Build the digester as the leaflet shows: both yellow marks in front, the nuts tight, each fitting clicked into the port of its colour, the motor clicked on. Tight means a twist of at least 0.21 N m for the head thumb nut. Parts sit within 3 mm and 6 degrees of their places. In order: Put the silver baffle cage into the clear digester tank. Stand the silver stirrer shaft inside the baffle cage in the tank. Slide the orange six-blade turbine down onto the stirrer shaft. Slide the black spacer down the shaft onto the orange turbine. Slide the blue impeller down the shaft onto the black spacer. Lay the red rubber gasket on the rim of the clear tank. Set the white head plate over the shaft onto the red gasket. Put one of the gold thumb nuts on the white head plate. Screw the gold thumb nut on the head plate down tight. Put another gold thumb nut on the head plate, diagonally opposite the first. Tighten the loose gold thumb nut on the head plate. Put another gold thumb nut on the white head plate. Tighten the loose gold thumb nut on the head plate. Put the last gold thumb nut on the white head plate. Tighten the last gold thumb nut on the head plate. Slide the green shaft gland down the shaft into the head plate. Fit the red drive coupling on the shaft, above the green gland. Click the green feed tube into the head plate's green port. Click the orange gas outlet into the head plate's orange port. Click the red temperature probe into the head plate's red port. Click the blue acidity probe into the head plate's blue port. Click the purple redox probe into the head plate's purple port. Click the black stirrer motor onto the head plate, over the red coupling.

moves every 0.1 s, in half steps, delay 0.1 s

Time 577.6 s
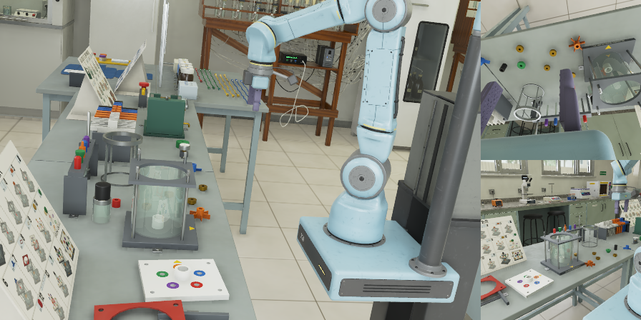C517 R518579636500600500517500401072e589502604

hold
B500496500
B500484500
B499469500
B499457500
B499449500
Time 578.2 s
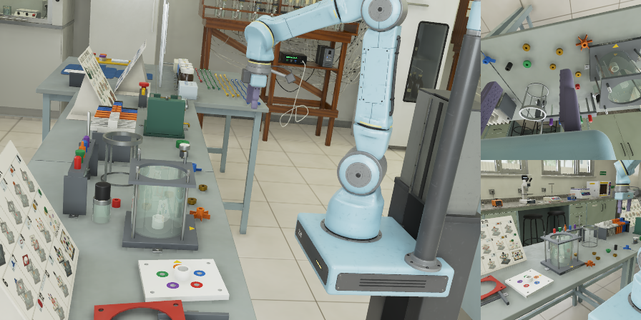C517 R517579645500600500517500401072e588502610

B499445500
B499448500
B499457500
B499468500
B499483500
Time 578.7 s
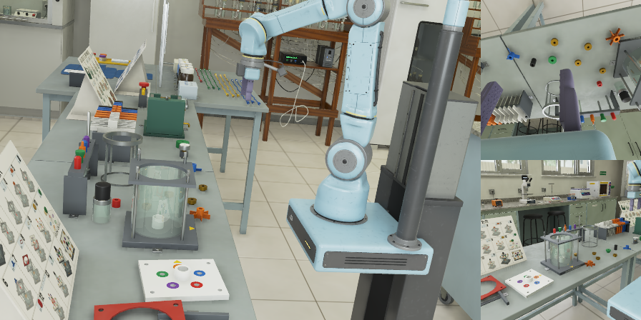C517 R512579672500600500517500401072e584502637

hold
hold
hold
hold
hold
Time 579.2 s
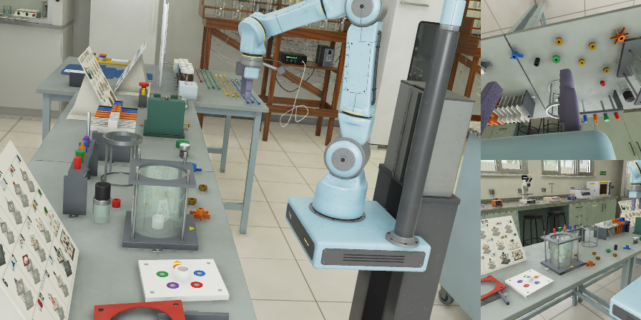C517 R512579674500600500517500401072e583502641

hold
R500490500e500490500
R500476500e500476500
R500460500e500464500
R500450500e502460499
R500452500e502460499
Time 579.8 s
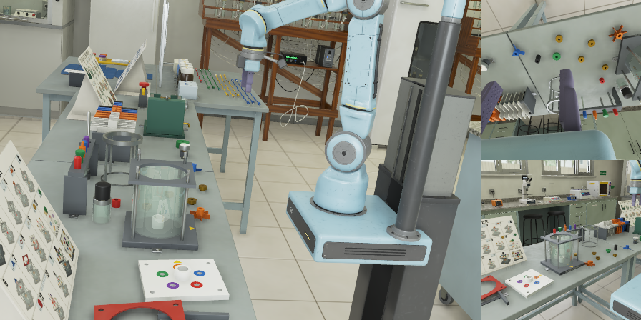C517 R512572674500600500517500401072e583498642

R500458500e500460500
R500460500e500460500
R500462500e500460500
R500464500e498460501
R500474500e495460503
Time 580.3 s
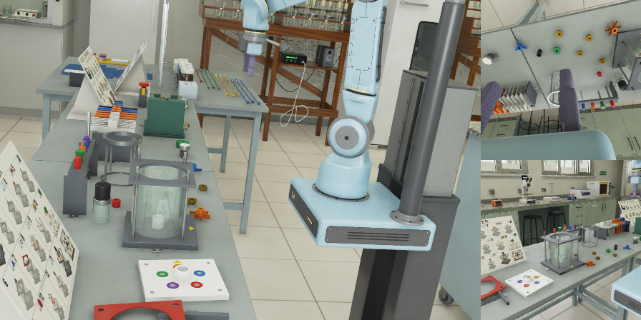C517 R512561674500600500517500401072e584487641

hold
hold
hold
hold
hold
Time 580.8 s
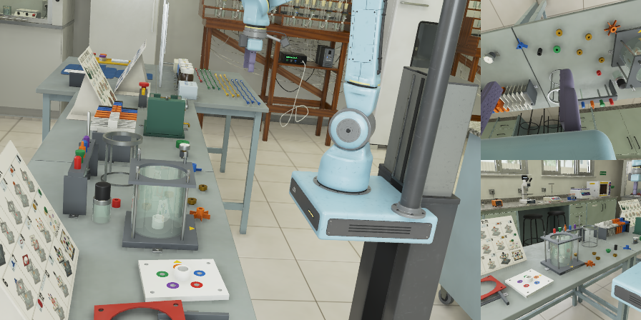C517 R512559674500600500517500401072e583482642

R484510499500500500460
R463522497500498500460
R433542494500496500460
R410558491500496500463
R394568490500496500500
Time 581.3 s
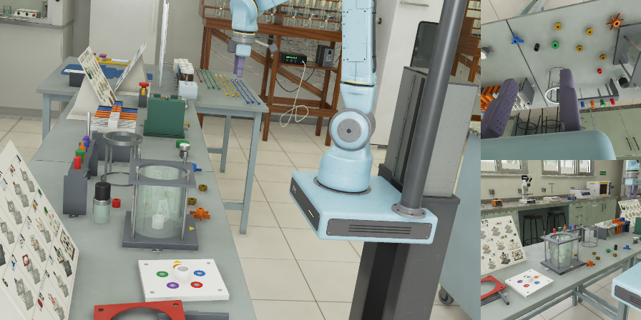C517 R502565673500600500519500402044e575483644

R389572490500496500500
R389572490501496502500
R389570488501496502500
R389570490501496502500
R389572490501496502500
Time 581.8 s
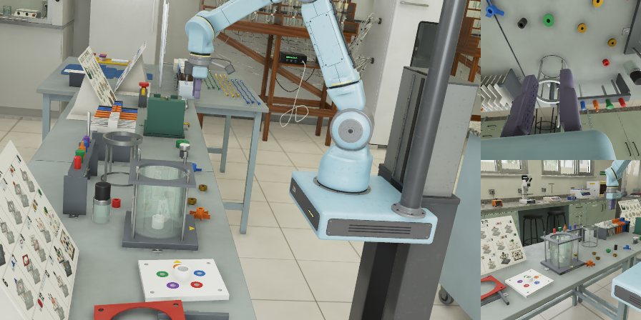C517 R472585671500600500523500403026e544492651

R389572490501496502500
R389570490500494500500
R392568491
R398564490501496502500
R423550492
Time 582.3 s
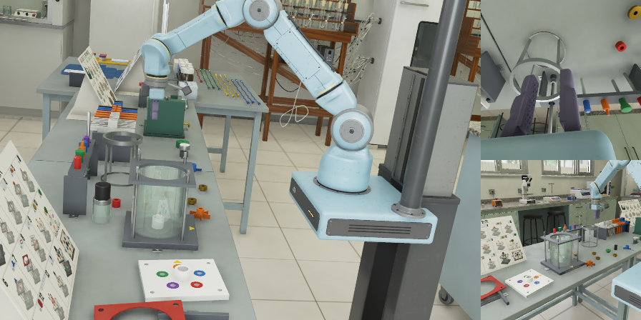C517 R442604668501600500527500404026e516513654

R452530496501498502500
R478512499
hold
hold
hold
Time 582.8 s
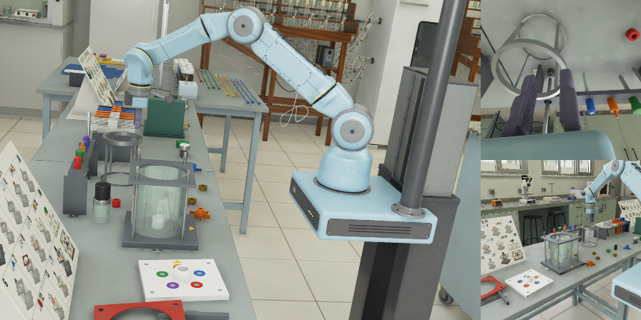C517 R433610667500600500528500404026e506524654

R489510496
R478522490
R468536484
R465544481
R474546486
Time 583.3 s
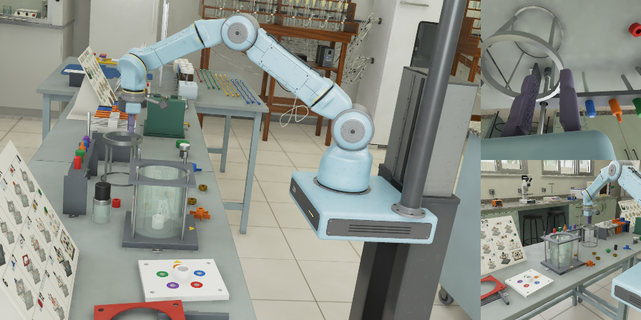C517 R428616665500600500528500404026e503530653

R484540494
R494530501
R497520503
R500508504
hold
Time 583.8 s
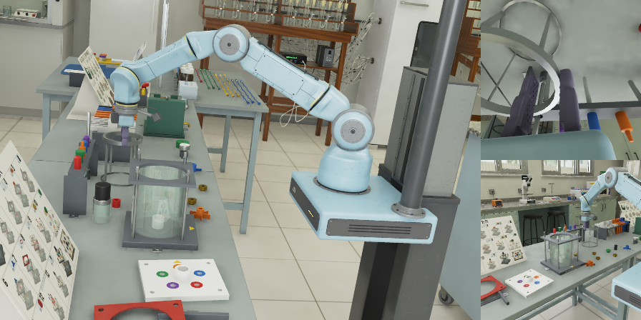C517 R425624664500600500528500404026e498538653

hold
R500500500500500500474
hold
hold
hold
hold
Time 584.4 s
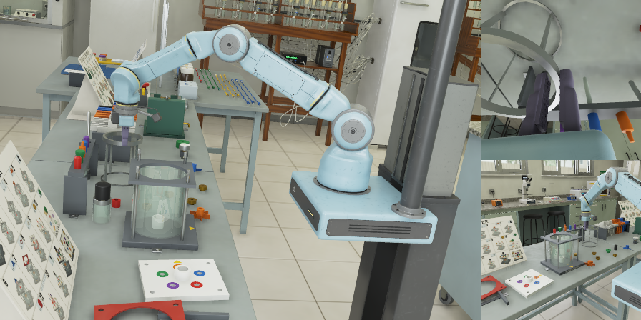C517 R425625664500600500528500404006e498538653

hold
R498498501
R498488501
R498474501
R501462502
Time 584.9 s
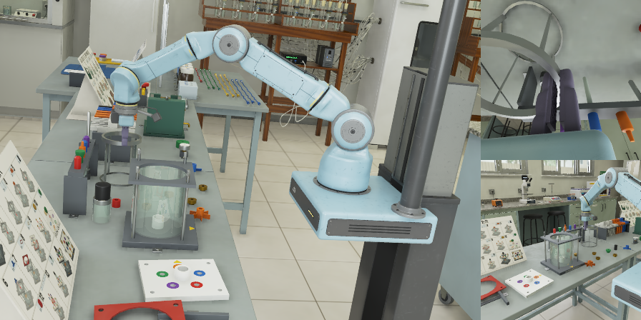C517 R425624664500600499528499404005e498538653

R501460502
R500474500
hold
R500498500
hold
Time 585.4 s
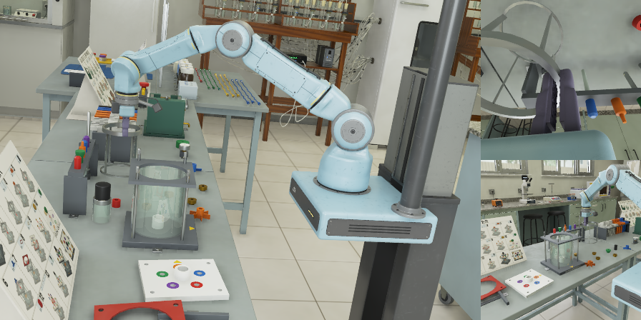C517 R425617664500600500528499404005e500535653

R500494500
R501480497503504501500
R504460489503508501500
R511432471503518501500
R517412452501530502500
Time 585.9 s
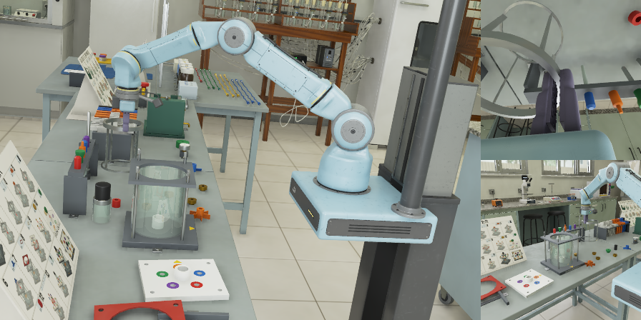C517 R425611663500600500523500403005e501532652

R521402435501538502500
R525402425503542501500
R527408417502542499500
R529410411500544500500
R530420409501546502500
